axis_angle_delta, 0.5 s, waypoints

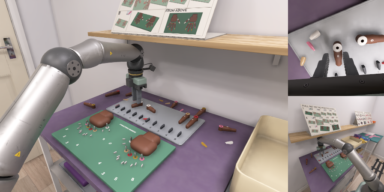R 679 137 39, -1 0 -100, -28 -96 0, 30. Base. Camera 125 -398 414, 68 60 -42, 65 -76 -2

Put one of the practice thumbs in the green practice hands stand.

position: -0.2 -0.5 -0.4; rotation: -0.65 -0.24 -0.72 0.7
